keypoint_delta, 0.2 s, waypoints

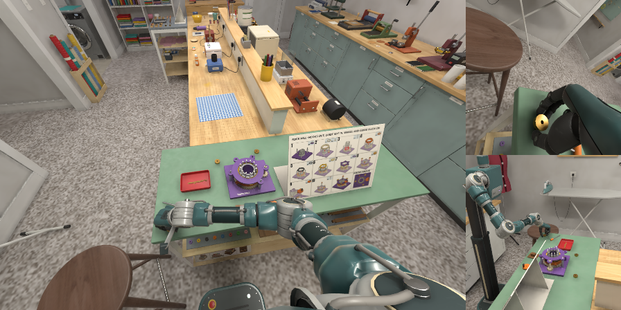R -251 717 217, -1 100 -1, -95 -1 32, 25, tips 15 27 124, 24 67 125, 6 67 125, -10 40 65, -22 39 59. Base. Head -10 50. Camera 731, 0 77 64, 100 0 0

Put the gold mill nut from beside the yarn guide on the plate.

R500501500479500507520500493t504533487i498484495m499484494r500500497l501500497 B500500500 E500500
